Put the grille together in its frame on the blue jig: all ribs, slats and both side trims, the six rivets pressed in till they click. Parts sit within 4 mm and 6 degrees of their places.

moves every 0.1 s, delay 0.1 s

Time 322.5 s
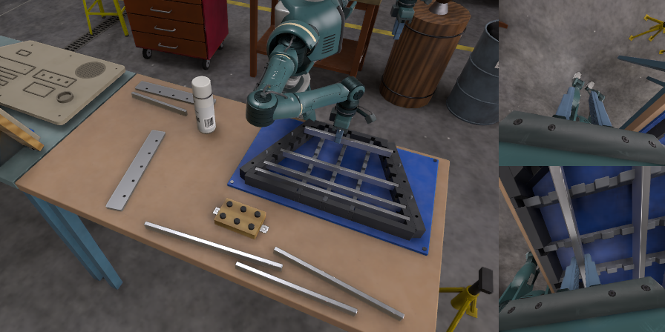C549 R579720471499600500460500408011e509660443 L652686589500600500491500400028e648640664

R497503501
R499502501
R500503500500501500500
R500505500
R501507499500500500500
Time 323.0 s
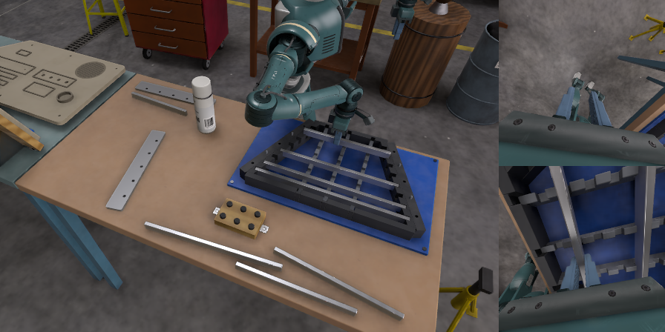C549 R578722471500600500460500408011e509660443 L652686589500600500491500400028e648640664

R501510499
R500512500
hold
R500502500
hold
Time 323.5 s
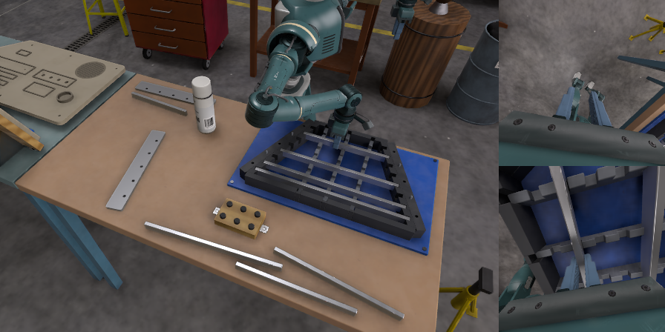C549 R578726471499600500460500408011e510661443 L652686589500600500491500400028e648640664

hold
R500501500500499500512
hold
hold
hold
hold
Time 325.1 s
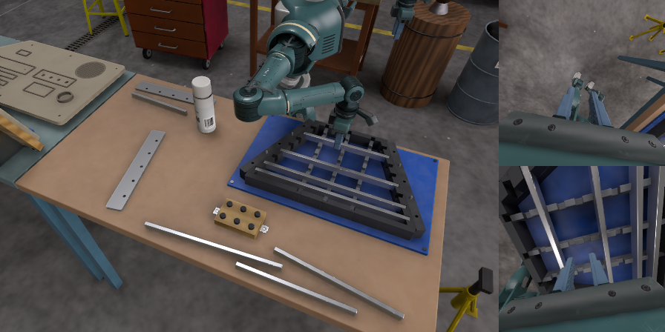C549 R574710452501600495459496409027e498659448 L652686589500600500491500400028e648640664

R487500448496502500500
R487500448495501499500
R488500449495501499500
R488500449496502499500e497502501
R488500449496502499500e500502499
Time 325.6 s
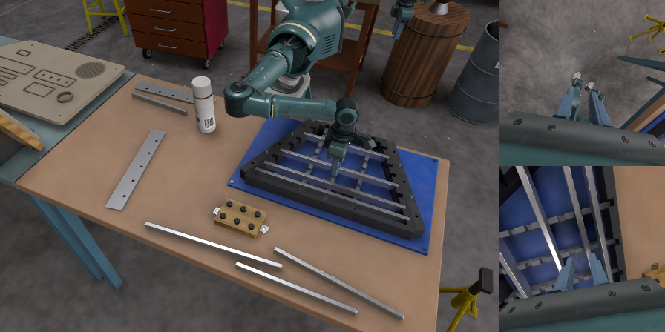C549 R567710423503599488456490411027e494659451 L652686589500600500491500400028e648640664

R488500449495501499500e502501498
R489500449495501499500e505500496
R488500449495502499500e508501495
R488500449495502499500
R489500449495501499500
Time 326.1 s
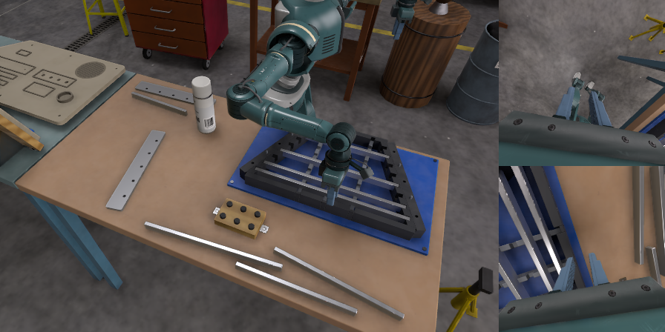C549 R561710394504598480453484413027e497659449 L652686589500600500491500400028e648640664

R489500449496501499500
R489501449496501499500
R490504450495501499500
R491507451495502499500
R493515456
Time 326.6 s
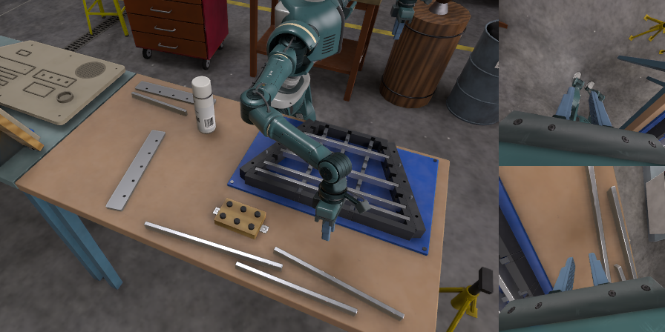C549 R555712366506596473451479416027e509660443 L652686589500600500491500400028e648640664

R495522463497501500500
R499523475
R501519486498500500500e518503495
R502511494
hold
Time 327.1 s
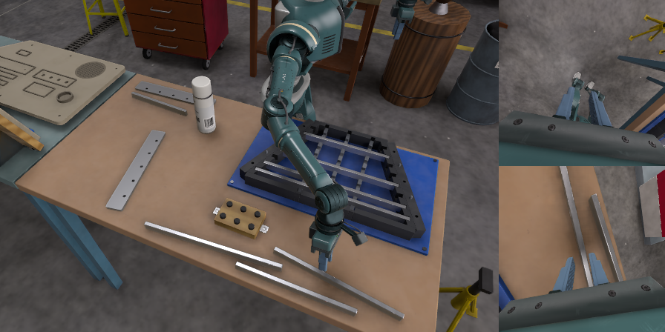C549 R553722354505595470450477417027e521662440 L652686589500600500491500400028e648640664

hold
hold
R500500500
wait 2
R501506498
R501513496
R502518494
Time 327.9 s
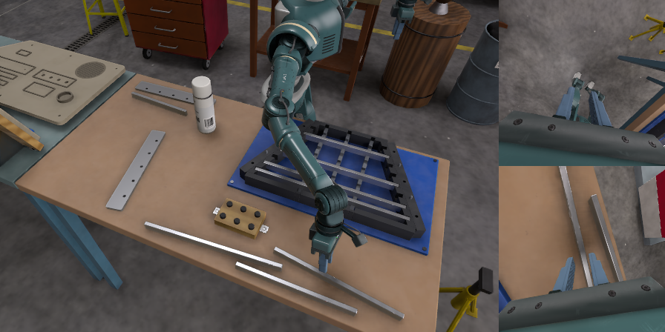C549 R554724353506595470450476417027e523663439 L652686589500600500491500400028e648640664

R502520494
R501517495
R501513495
R501507497
hold
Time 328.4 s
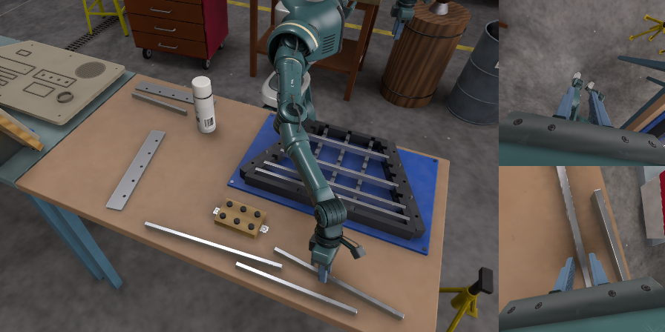C549 R554733350506595470450477417027e532668439 L652686589500600500491500400028e648640664

hold
R499500500500500500472
hold
hold
hold
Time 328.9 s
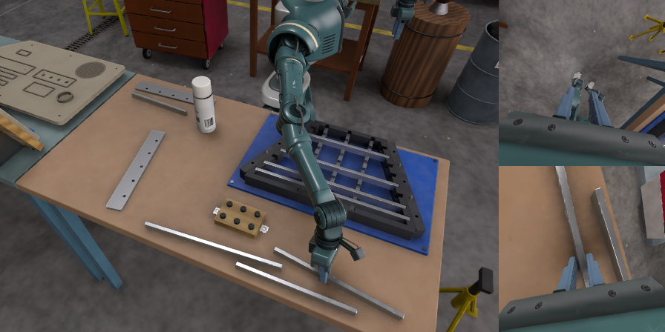C549 R554732350506595470450476417014e532668439 L652686589500600500491500400028e648640664

hold
hold
R500491500
R500479500
R501466503
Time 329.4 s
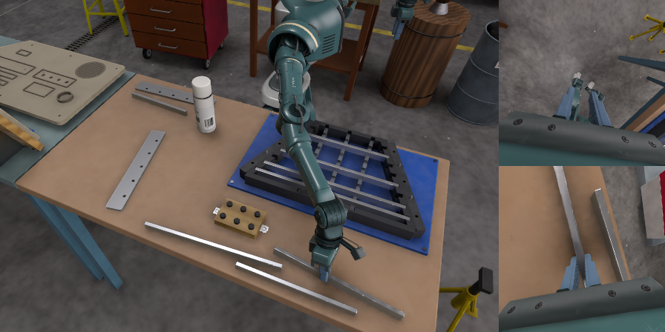C549 R554730350506595470450477417012e530666439 L652686589500600500491500400028e648640664

R502458507
R503459518501499499500
R505466530502499498500
R507477540503499498500
R509488548503498498500
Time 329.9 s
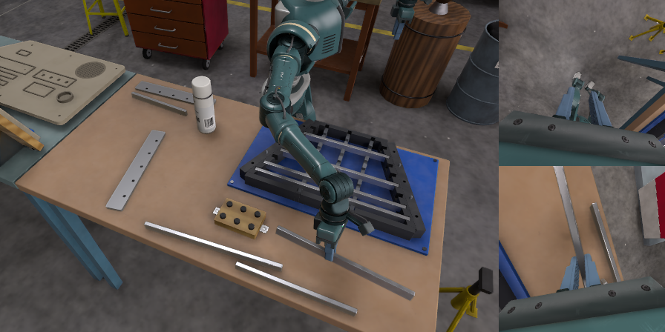C549 R556710360507595471451478416012e512659442 L652686589500600500491500400028e648640664

R510496552503498498500
R510500553504498498500
R510501552505498498500
R510501553505498498500
R510501553504498498500e481504512 Le500500500
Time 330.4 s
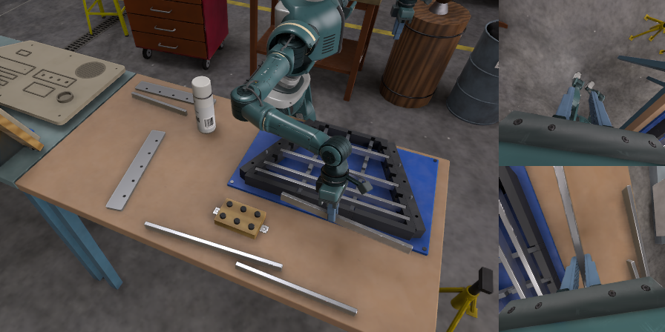C549 R561708389511597477453485413012e495659450 L652686589500600500491500400028e648640664

R510501553504498498500
R511501553504498498500
R510501553504498499500
R510501553504498499500
R510501553505497498500
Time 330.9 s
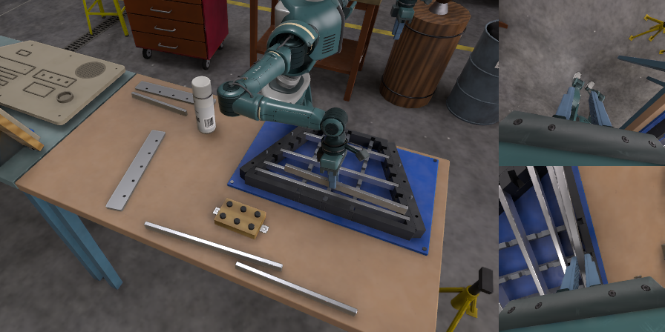C549 R566708418514598483456491411012e487660455 L652686589500600500491500400028e648640664

R510501553505497498500e494503506
R510502553504498498500e497503503
R510505550504498498500e499501501
R509509545504498499500e501501499
R506513533503499499500e502499498
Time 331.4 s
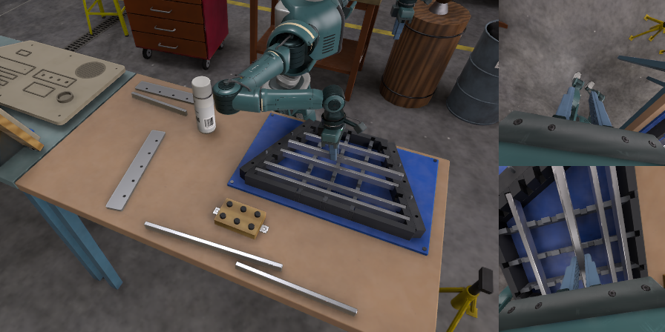C549 R570710446518598490459498409012e486661456 L652686589500600500491500400028e648640664

R504515518e503497499
R502511508e501499499
hold
hold
hold
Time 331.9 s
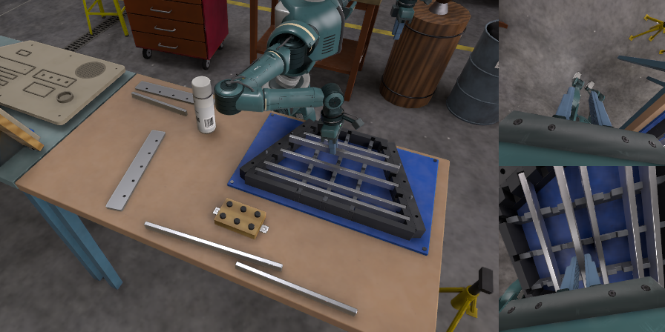C549 R572715454519598492460501408012e486660456 L652686589500600500491500400028e648640664

hold
hold
R500506499
R500511499
R501511500
R501508500
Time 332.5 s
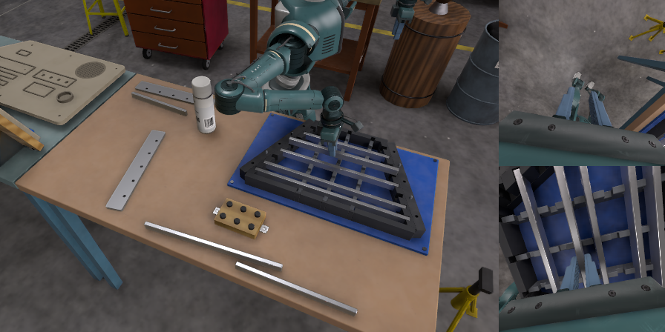C549 R572718453519598492460501408012e487660456 L652686589500600500491500400028e648640664

R498504500
R497502501500499501500
R498502501
R500503500500501500500
R500505500
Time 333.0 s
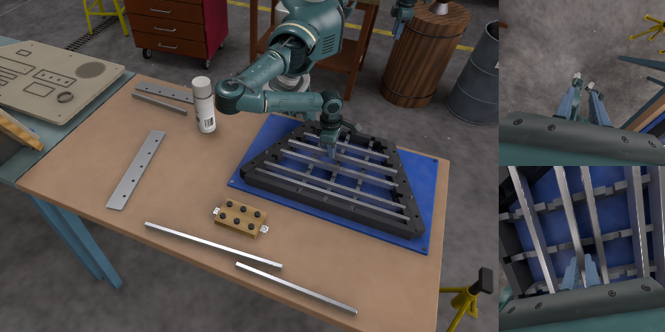C549 R571720454518598492460500409012e486660456 L652686589500600500491500400028e648640664

R500507500500499500500
R500510500
R500512500
R500507500
R500502500
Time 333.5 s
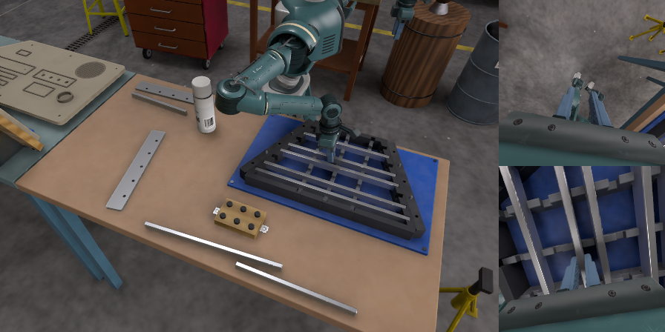C549 R572725454518598493460500408012e487659455 L652686589500600500491500400028e648640664

hold
hold
R500501500500500500512
hold
hold
R500500500
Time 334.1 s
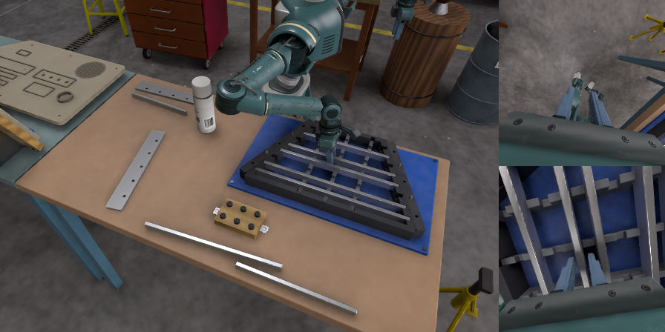C549 R572725454518598493460500408024e487659455 L652686589500600500491500400028e648640664

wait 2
R500489500
R499478499500500500504
R492470493
R482469485500500501500e484505515
R471478476500499503500e481506518
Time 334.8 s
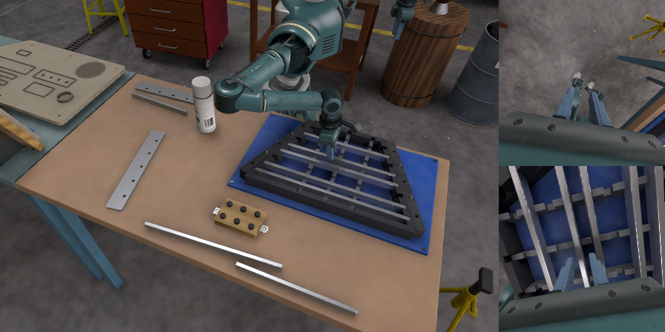C549 R569715451518598492460500408028e483660459 L652686589500600500491500400028e648640664

R463489469500499503500e479502522
R460496466500499503500e479500523
R459499465499499503500e483502521
R459501465499499503500e487501517
R459501465499499504500e492500512
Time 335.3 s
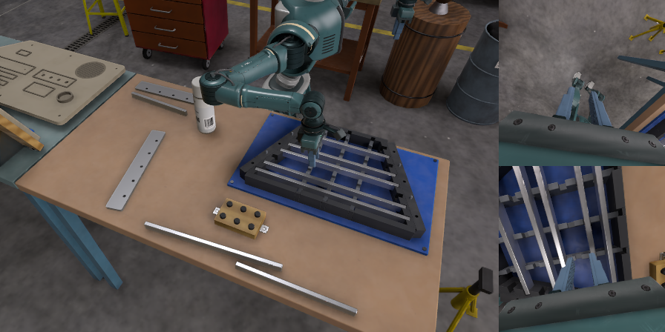C549 R549710434513599492462498408028e473661470 L652686589500600500491500400028e648640664

R459500465499499504500e494500509
R459500466499499503500e495498507
R459500466499499503500e497500505
R459499466499500503500
R460500465499500503500
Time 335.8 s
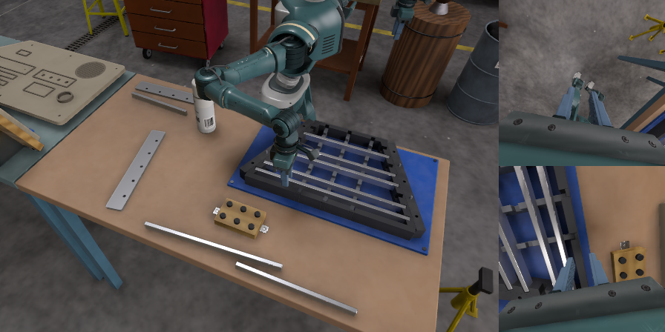C549 R526710414508599491464495407028e470661474 L652686589500600500491500400028e648640664

R459501466499499504500e503498495
R460500466499499504500e506500491
R460500465499499503500e508499488
R460500465499499503500e510498486
R460500465499499503500e513498483
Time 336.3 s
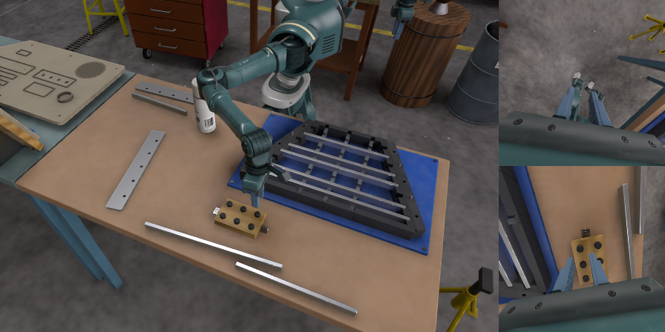C549 R503710395503600490466492406028e474660469 L652686589500600500491500400028e648640664

R461502465499499503500e516498480
R462506466499499504500e520499478
R467516470
R475524474499499502500
R485524482
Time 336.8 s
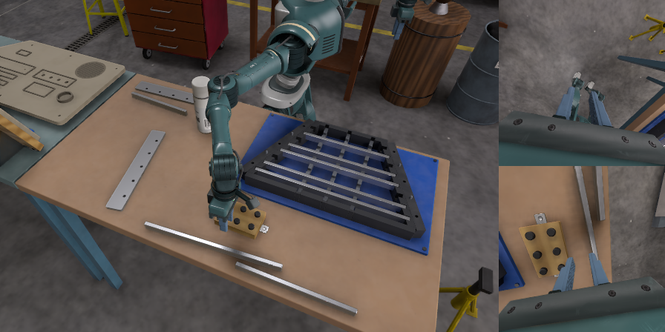C549 R483715377498599490467490406028e486660456 L652686589500600500491500400028e648640664

R494521491499500502500
R498512496
hold
hold
R501500500
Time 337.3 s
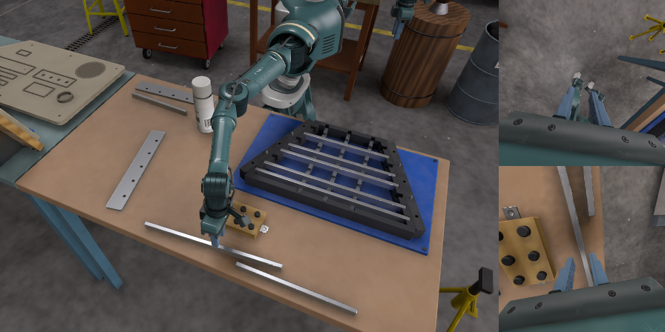C549 R480723373496599489468489406028e489661454 L652686589500600500491500400028e648640664

hold
hold
R500507499
R500514498
R500518497
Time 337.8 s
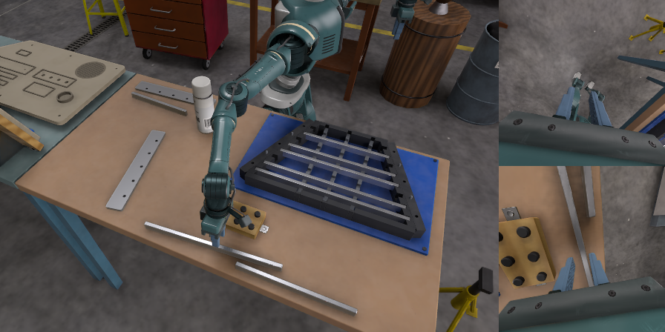C549 R480725373496599489468488406028e490662453 L652686589500600500491500400028e648640664

R500520497
R500518498500500499500
R500514498
R499507498
hold
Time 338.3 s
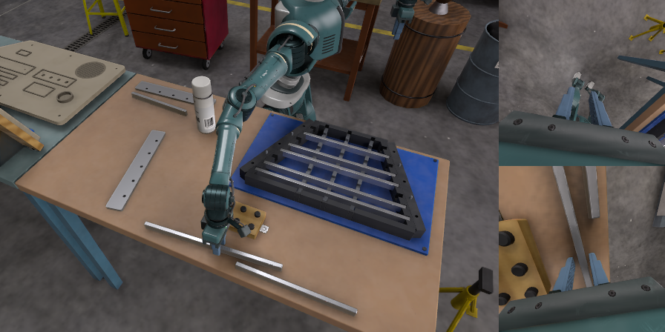C549 R480734372497599489468489406028e495663450 L652686589500600500491500400028e648640664

hold
R500500500500499500472
hold
hold
hold
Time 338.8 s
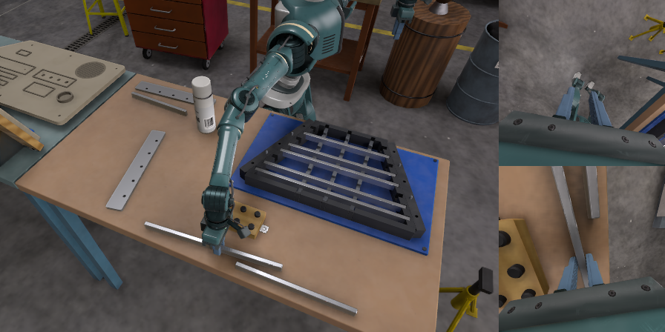C549 R480734371497599489468489406012e495663450 L652686589500600500491500400028e648640664

hold
hold
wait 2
R500490501
R501478501
R502467502
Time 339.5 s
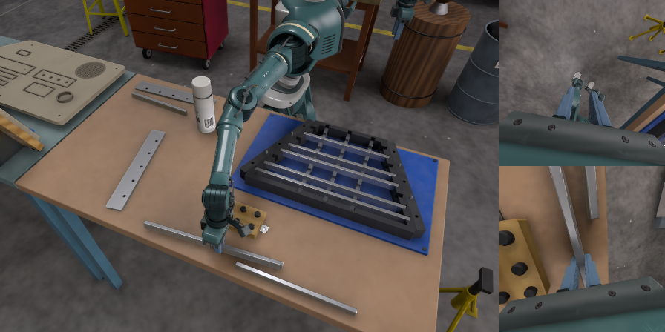C549 R480729372497599489468489406012e493662451 L652686589500600500491500400028e648640664

R506460504
R515459510501501499500e484497513
R526464516
R536477521501501500500
R542489525502501500500
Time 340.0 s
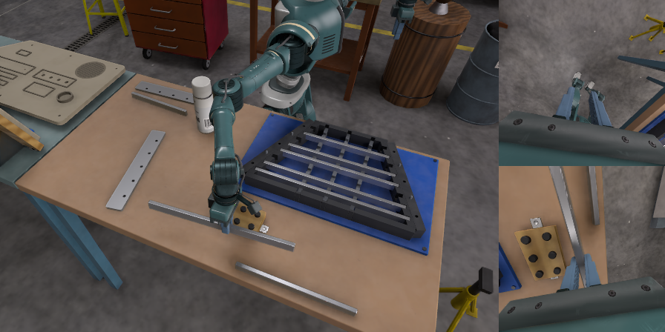C549 R491710378497599490467489406012e483660459 L652686589500600500491500400028e648640664

R545496526502501499500
R545500527502501498500e492502508
R545501527502501498500e497504506
R546501527502501499500e499502501
R547501527503501499500e502500498
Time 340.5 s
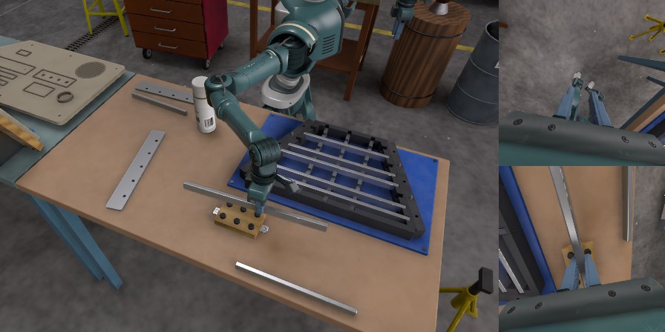C549 R515709393498600492465492407012e479660463 L652686589500600500491500400028e648640664

R547501528503501499500e504500496
R546501528502501499500e506501494
R545501527502501499500
R545500526502501499500
R545500527502501499500
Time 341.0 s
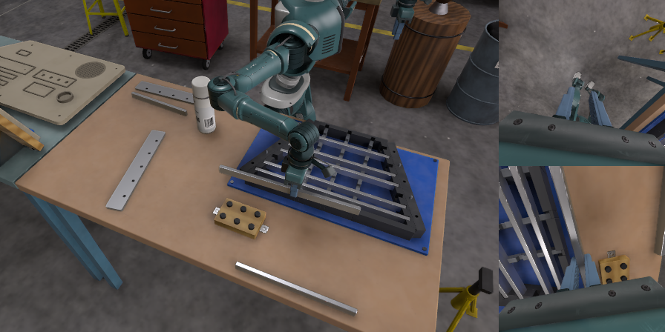C549 R540709408499600496463496407012e483660459 L652686589500600500491500400028e648640664

R545500527502501499500
R544500526502501499500
R544501526502501499500
R544502526
R542504525501501499500
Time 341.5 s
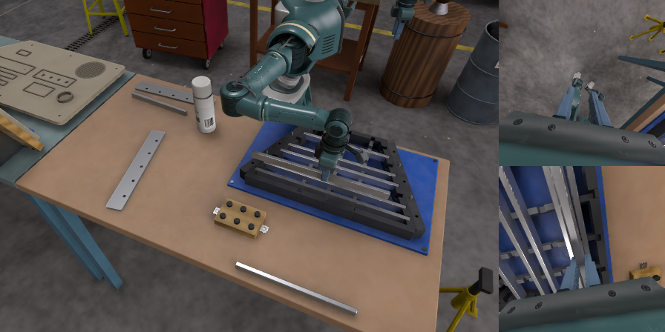C549 R564710423500600499461499408012e494659450 L652686589500600500491500400028e648640664

R537508522502501499500
R525513515
R514515508
R505510503
R501503501
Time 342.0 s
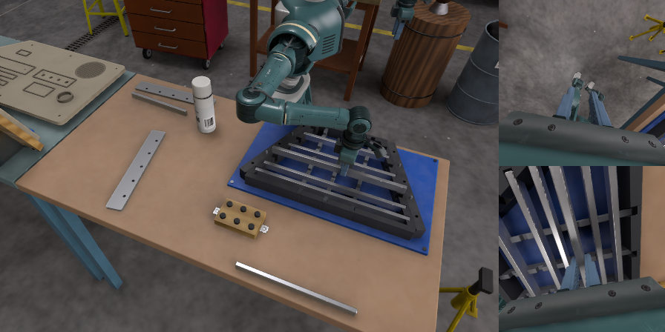C549 R576716431500600500460501408012e502660446 L652686589500600500491500400028e648640664

hold
hold
hold
R500506499
R501512499
R501512500
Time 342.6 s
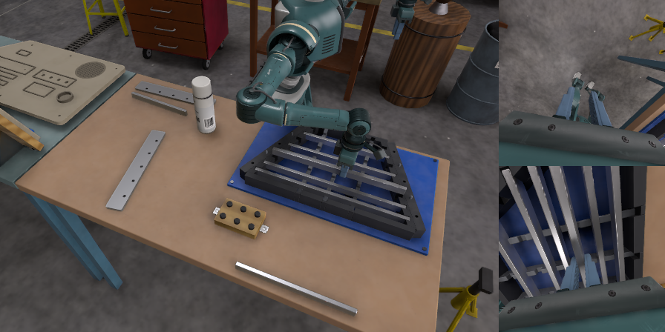C549 R577718431501600501460501408012e503660446 L652686589500600500491500400028e648640664

R500509500
R498504501
R497502501
R499502500
R499503500500501500500
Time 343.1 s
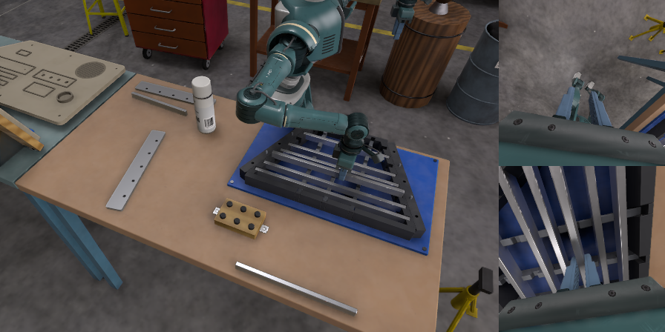C549 R576721431501600501460501408012e502660446 L652686589500600500491500400028e648640664

R500505500
R500508500
R500511500
R500511500500500500500
R500507500
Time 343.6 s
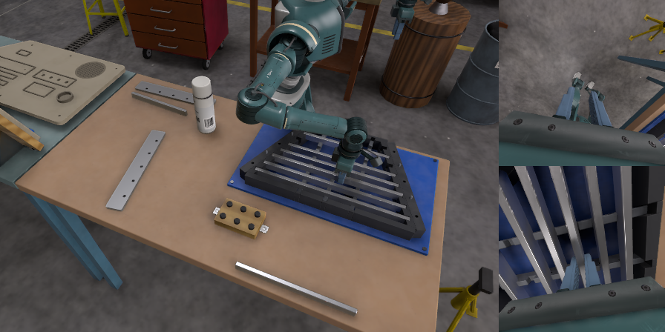C549 R576726431501600501460501408012e503660446 L652686589500600500491500400028e648640664

hold
hold
R500501500500500500512
hold
hold
hold
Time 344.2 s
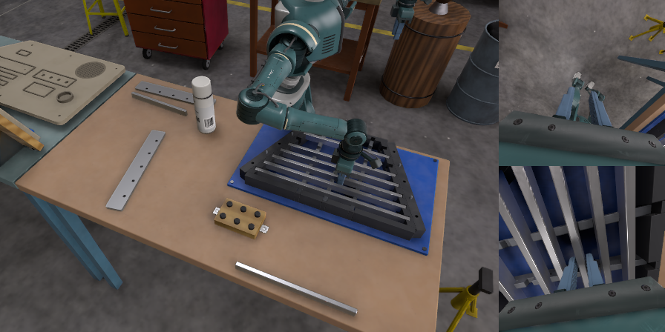C549 R576726431500600501460501408023e503660445 L652686589500600500491500400028e648640664

R500500500
hold
hold
R500490500
R500479500
R500471500
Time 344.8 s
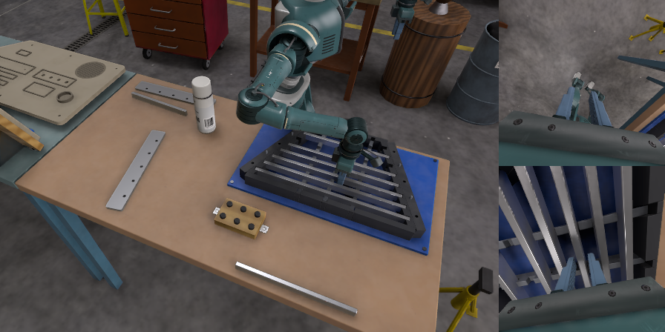C549 R576722431501600500460501408023e503660446 L652686589500600500491500400028e648640664

R500467501500500500504
R500471500
R500478500
R500488500
hold
